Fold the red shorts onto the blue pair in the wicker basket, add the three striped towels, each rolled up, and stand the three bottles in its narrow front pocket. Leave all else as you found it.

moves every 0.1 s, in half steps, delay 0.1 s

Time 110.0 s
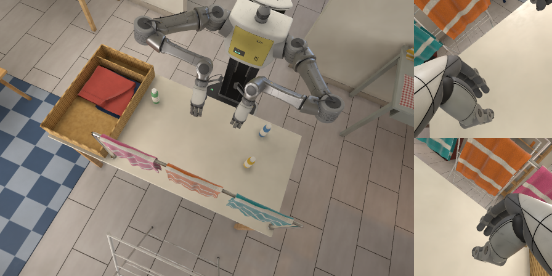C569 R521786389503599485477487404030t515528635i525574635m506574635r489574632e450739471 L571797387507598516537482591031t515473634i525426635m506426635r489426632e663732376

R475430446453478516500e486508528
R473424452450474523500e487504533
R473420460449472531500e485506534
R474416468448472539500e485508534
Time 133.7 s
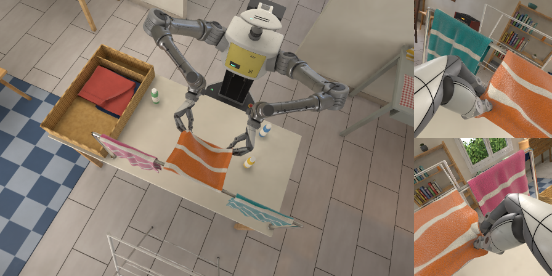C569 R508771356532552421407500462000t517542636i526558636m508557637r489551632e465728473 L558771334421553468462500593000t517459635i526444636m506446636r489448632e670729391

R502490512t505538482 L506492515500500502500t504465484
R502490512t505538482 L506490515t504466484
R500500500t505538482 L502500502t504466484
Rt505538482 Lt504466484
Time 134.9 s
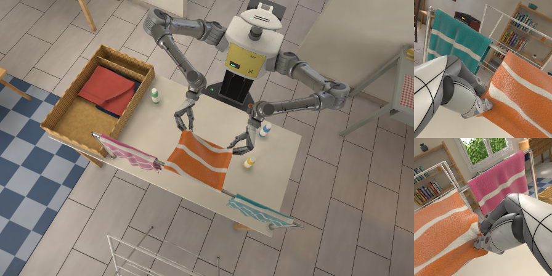C569 R508771356532552421407500462000t517542636i526558636m508557637r489551632e465728473 L558770335421552468462499593000t517458635i526443637m506446636r489448632e671728392

Rt505538482 Lt504466484
Rt505538482 Lt504466484
Rt505538482 Lt504466484
Rt505538482 Lt504466484
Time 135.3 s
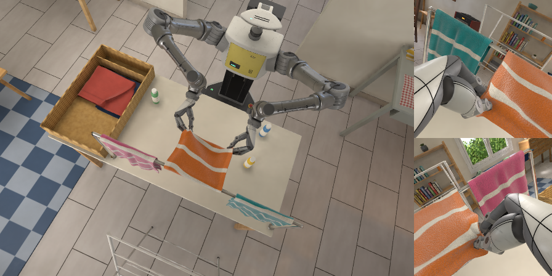C569 R508771356532552421407500462000t517542636i526558636m508557637r489551632e465728473 L558770335421552468462499593000t517458635i526443637m506446636r489448632e671728392

Rt505538482 Lt504466484
Rt505538482 Lt504466484
R498502500t505538482 L502504500t504466484
R497512493t505538482 L499514494t504466484
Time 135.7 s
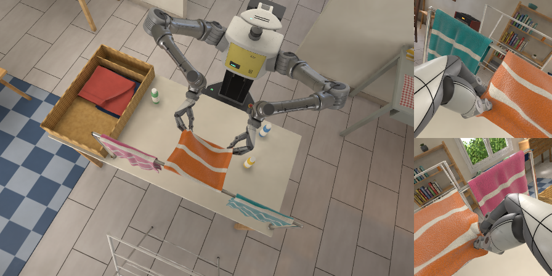C569 R508771356532552421407500462000t517542636i526558636m508557637r489551632e465728473 L558771335421552468462500593000t517458635i526443637m506446636r489448632e670729392

R494524483t505538482 L496526483500498498500t504466484
R494534473500502500500t505538482 L493534475t504466484
R492538469t505538482 L490540470t504466484
R492540469502502500500t505538482 L490542468498496500500t504466484
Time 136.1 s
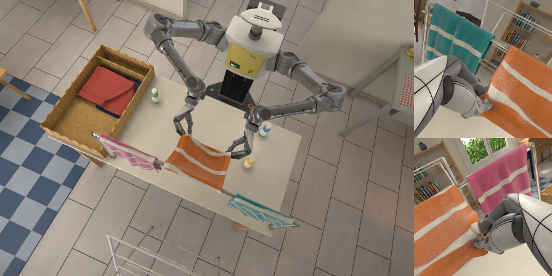C569 R506778350532553421407500463000t517542636i526558636m508558637r489551632e466732467 L556778329422553468461499592000t517458635i526444636m506446636r489448632e667732388

R492540469t505538482 L492540471498496498500t504466484
R492538471500502500500t505538482 L492538471t504466484
R492538471500504500500t505538482 L490538470500498500500t504466484
R494540469t505538482e515522464 L490540470500496500500t504466484
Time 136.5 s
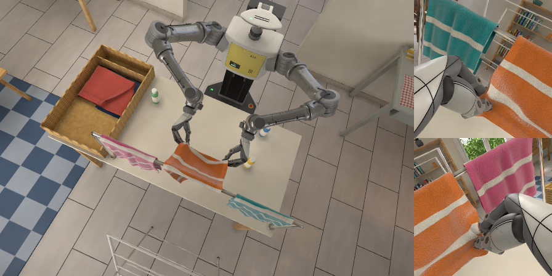C569 R505787342530554421407501464000t517542636i526558636m508558637r489551632e468737460 L554787322423554466460500591000t517458635i526444636m506446636r489448632e662737384

R492538469t505538482 L492538471t504466484e468522483
R492536471500502502500t505538482 L492538473500498498500t504466484
R493532477t505538482 L491532477500498498500t504466484
R496524483500502500500t505538482 L494524483t504466484
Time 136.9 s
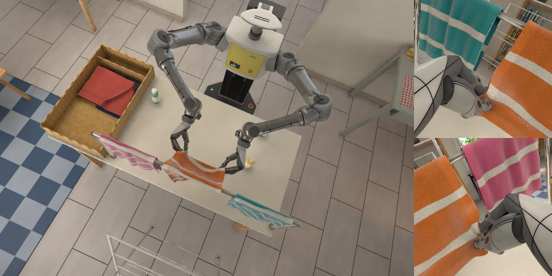C569 R503796335529554421406500465000t517542636i526558636m508558637r489551632e470742454 L551796315424555465458500591000t517458635i526444636m506446636r489448632e657742381

R499512490t505538482 L497510492498498500500t504466484
Rt505538482 L500502500t504466484
R499496504t505538482 Lt504466484
Rt505538482 Lt504466484
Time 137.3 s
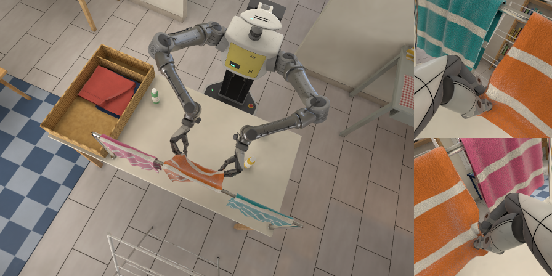C569 R503797334529554421406500466000t517542636i526558636m508558637r489551632e471743452 L551798314424555464457501590000t517458635i526444636m506446636r489448632e656743381

Rt505538482 Lt504466484
Rt505538482 Lt504466484
Rt505538482 Lt504466484
Rt505538482 L500498502t504466484
Rt505538482 Lt504466484
Rt505538482 Lt504466484
Rt505538482 Lt504466484
Rt505538482 Lt504466484
Rt505538482 Lt504468485i494521491m500510494
Rt505538482 Lt502481491i498507497m501501496r500492501
Rt505538482 Lt499503498i499492500m501485501r500486501
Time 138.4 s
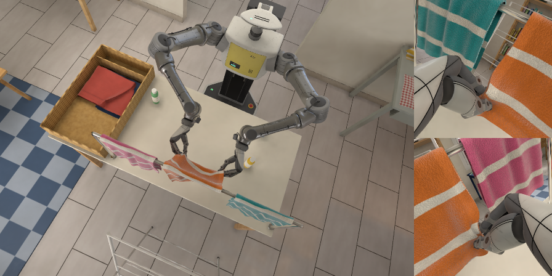C569 R502797334529554421406500466000t517542636i526558636m508558637r489551632e471743452 L551798314425555464457501590000t517458635i526445636m506446636r489448632e655743381

Rt505538482 Lt498515500i499481501m500482500r500475502
Rt505538482 Lt497517500i500481498m499486499r500484499
Rt505538482 Li499486498m500491499r500491498
Rt505538482 Lt499505500i499495499m500496500
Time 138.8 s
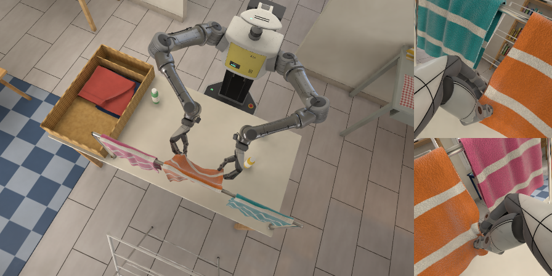C569 R502797334529554421406500466000t517542636i526558636m508558637r489551632e471743452 L551798314425555464457501590028t515472634i526427636m506428635r489426632e655743381

Rt505538482 Lt500501500i499500500
Rt505538482 Lt500499500
Rt505538482
Rt505538482
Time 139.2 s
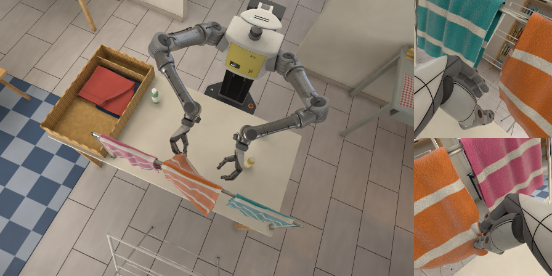C569 R502797334529554421406500466000t517542636i526558636m508558637r489551632e471743452 L551798314425555464457501590033t515474634i524425635m506425635r489425631e655743381

Rt505538482
Rt505538482
Rt505538482
Rt505538482
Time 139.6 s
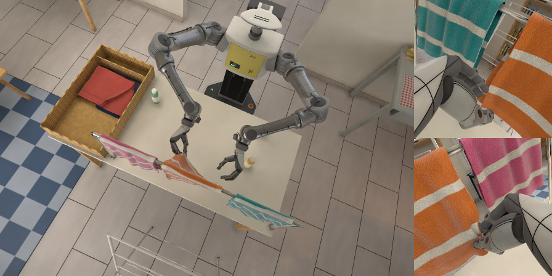C569 R502797334529554421406500466000t517542636i526558636m508558637r489551632e471743452 L551798314425555464457501590032t515474634i524425635m506425635r489425631e655743381

Rt505538482
Rt505538482
Rt505538482
Rt505538482
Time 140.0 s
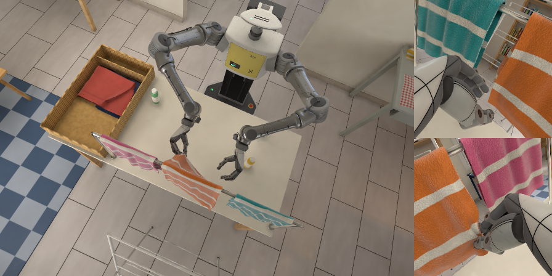C569 R502797334529554421406500466000t517542636i526558636m508558637r489551632e471743452 L551798314425555464457501590032t515474634i524425635m506425635r489425631e655743381

Rt505538482
Rt505538482
Rt505538482
Rt505538482
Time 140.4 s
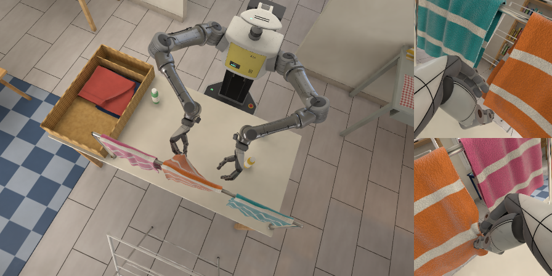C569 R502797334529554421406500466000t517542636i526558636m508558637r489551632e471743452 L551798314425555464457501590032t515474634i524425635m506425635r489425631e655743381

Rt505538482
Rt505538482
Rt505538482
Rt505538482
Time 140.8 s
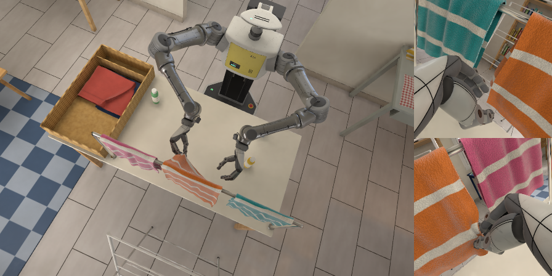C569 R502797334529554421406500466000t517542636i526558636m508558637r489551632e471743452 L551798314425555464457501590032t515474634i524425635m506425635r489425631e655743381

Rt505538482
Rt505538482
Rt505538482
Rt505538482
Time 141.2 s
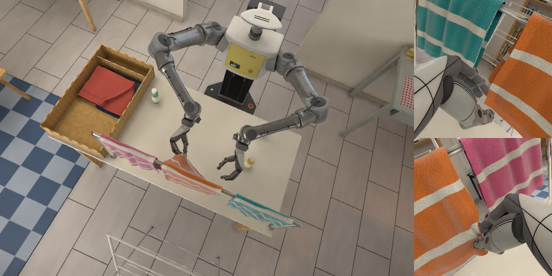C569 R502797334529554421406500466000t517542636i526558636m508558637r489551632e471743452 L551798314425555464457501590032t515474634i524425635m506425635r489425631e655743381

Rt505538482
Rt505538482
Rt505538482
Rt505538482
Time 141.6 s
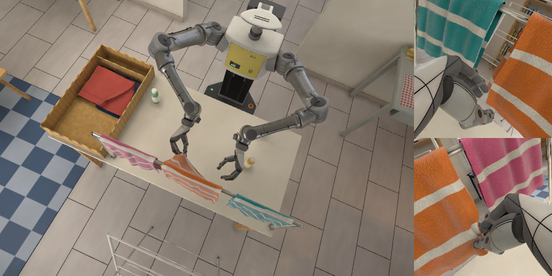C569 R502797334529554421406500466000t517542636i526558636m508558637r489551632e471743452 L551798314425555464457501590032t515474634i524425635m506425635r489425631e655743381

Rt505538482
Rt505538482
Rt505538482
Rt505538482
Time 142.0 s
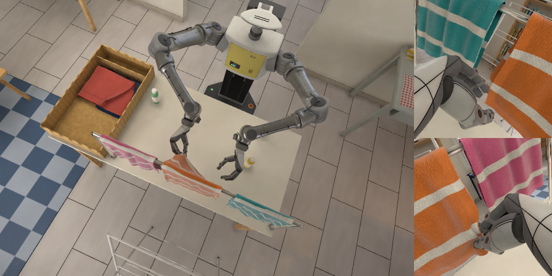C569 R502797334529554421406500466000t517542636i526558636m508558637r489551632e471743452 L551798314425555464457501590032t515474634i524425635m506425635r489425631e655743381

Rt505538482
Rt505538482
Rt505538482
Rt505538482
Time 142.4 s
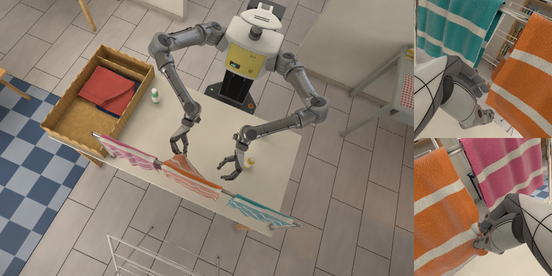C569 R502797334529554421406500466000t517542636i526558636m508558637r489551632e471743452 L551798314425555464457501590032t515474634i524425635m506425635r489425631e655743381

Rt505538482
Rt505538482
Rt505538482
Rt505538482
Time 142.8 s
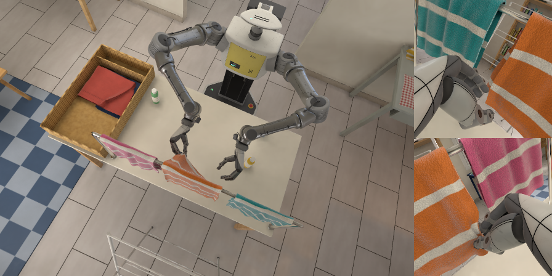C569 R502797334529554421406500466000t517542636i526558636m508558637r489551632e471743452 L551798314425555464457501590032t515474634i524425635m506425635r489425631e655743381

Rt505538482
Rt505538482
Rt505538482
Rt505538482
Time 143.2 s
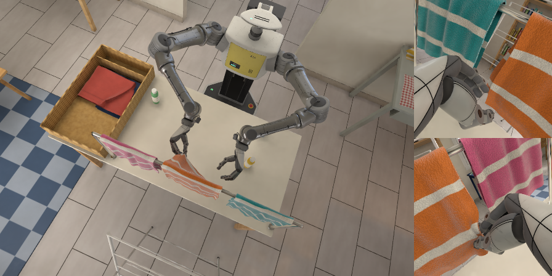C569 R502797334529554421406500466000t517542636i526558636m508558637r489551632e471743452 L551798314425555464457501590032t515474634i524425635m506425635r489425631e655743381

Rt505538482
Rt505538482
Rt505538482
Rt505538482
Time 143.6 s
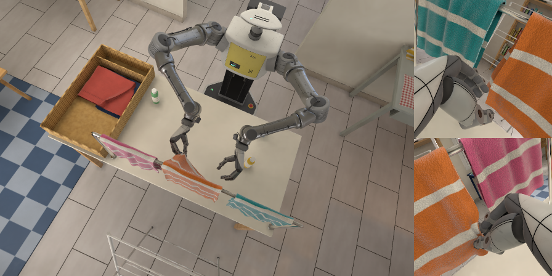C569 R502797334529554421406500466000t517542636i526558636m508558637r489551632e471743452 L551798314425555464457501590032t515474634i524425635m506425635r489425631e655743381

Rt505538482
Rt505538482
Rt505538482
Rt505538482
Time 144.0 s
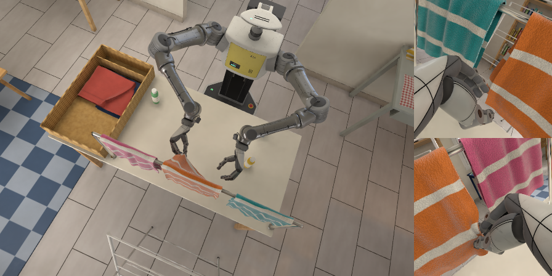C569 R502797334529554421406500466000t517542636i526558636m508558637r489551632e471743452 L551798314425555464457501590032t515474634i524425635m506425635r489425631e655743381

Rt505538482
Rt505538482
Rt505538482
Rt505538482
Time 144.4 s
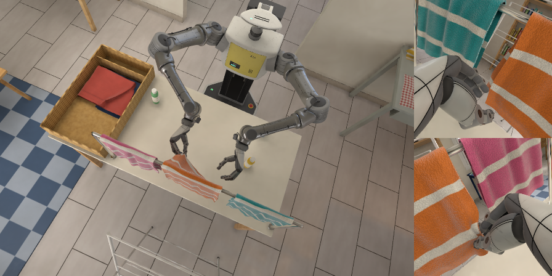C569 R502797334529554421406500466000t517542636i526558636m508558637r489551632e471743452 L551798314425555464457501590032t515474634i524425635m506425635r489425631e655743381

Rt505538482
Rt505538482
Rt505538482
Rt505538482
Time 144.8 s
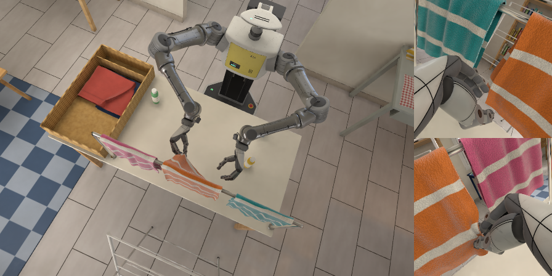C569 R502797334529554421406500466000t517542636i526558636m508558637r489551632e471743452 L551798314425555464457501590032t515474634i524425635m506425635r489425631e655743381

Rt505538482
Rt505538482
Rt505538482
Rt505538482
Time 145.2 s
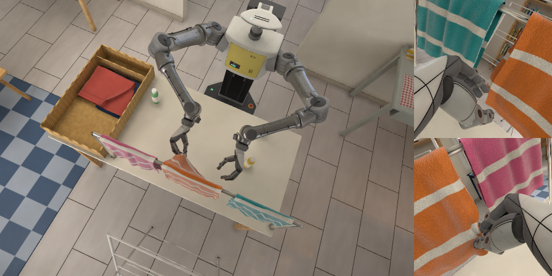C569 R502797334529554421406500466000t517542636i526558636m508558637r489551632e471743452 L551798314425555464457501590032t515474634i524425635m506425635r489425631e655743381

Rt505538482
Rt505538482
Rt505538482
Rt505538482
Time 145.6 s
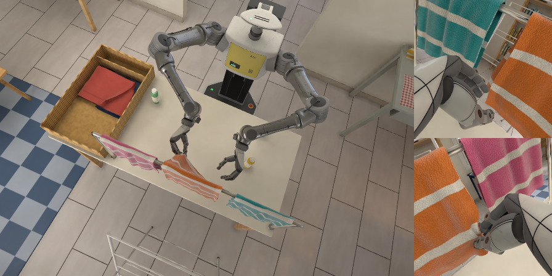C569 R502797334529554421406500466000t517542636i526558636m508558637r489551632e471743452 L551798314425555464457501590032t515474634i524425635m506425635r489425631e655743381

Rt505538482
Rt505538482
Rt505538482
Rt505538482
Rt505538482
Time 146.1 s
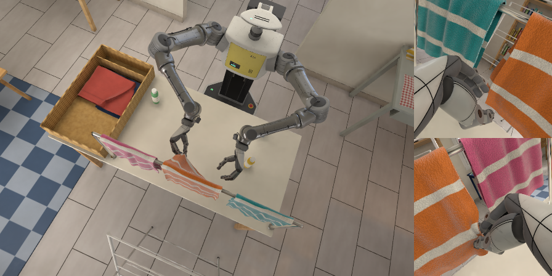C569 R502797334529554421406500466000t517542636i526558636m508558637r489551632e471743452 L551798314425555464457501590032t515474634i524425635m506425635r489425631e655743381

Rt505538482
Rt505538482
Rt505538482
Rt505538482
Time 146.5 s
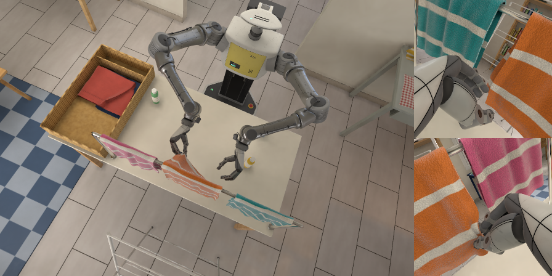C569 R502797334529554421406500466000t517542636i526558636m508558637r489551632e471743452 L551798314425555464457501590032t515474634i524425635m506425635r489425631e655743381

Rt505538482
Rt505538482
Rt505538482
Rt505538482
Rt505538482 L502498500t500502500i500498500m500498500r500497500
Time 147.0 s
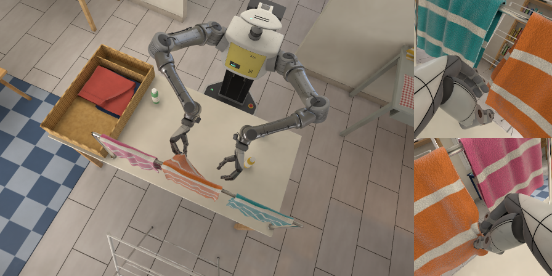C569 R502797334529554421406500466000t517542636i526558636m508558637r489551632e471743452 L551798314425555464457501590032t515474634i524425635m506425635r489425631e655743381

Rt505538482 L505504493500502500500t499503500i500497500m500497500
Rt505538482 L510510483500506500500
Rt505538482 L514516474500510502500
Rt505538482 L517518466500512502500
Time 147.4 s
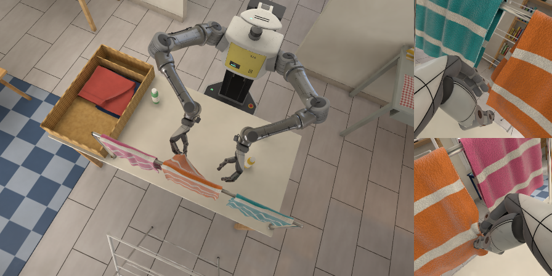C569 R502797334529554421406500466000t517542636i526558636m508558637r489551632e471743452 L552799311423555466460501592038t514476634i524422635m507422635r489422631e657745380

Rt505538482 L511518467502514500500
Rt505538482 L505516468500514500500
Rt505538482 L494512471500508502500
Rt505538482 L486510472
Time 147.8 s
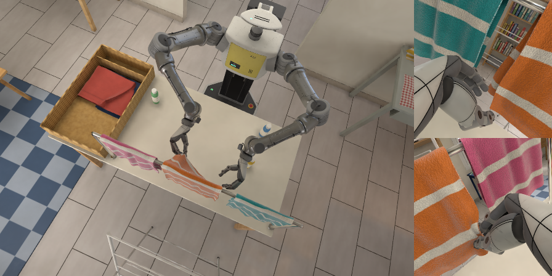C569 R503797334529554421406500466000t517542636i526558636m508558637r489551632e471743452 L554804303420555474469500595038t514476634i524422635m506422635r489422631e658749379

Rt505538482 L482508473
Rt505538482 L482508473e459512492
Rt505538482 L480506481
Rt505538482 L483502490
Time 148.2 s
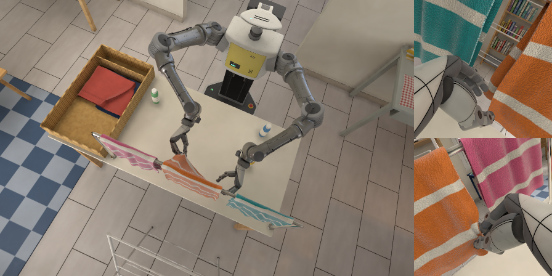C569 R503797334529554421406500466000t517542636i526558636m508558637r489551632e471743452 L549806297420554475470499595038t514476634i524422635m506422635r489422631e651751377

Rt505538482 L488502496
Rt505538482 L490500503
Rt505538482 L487498506
Rt505538482 L487498508
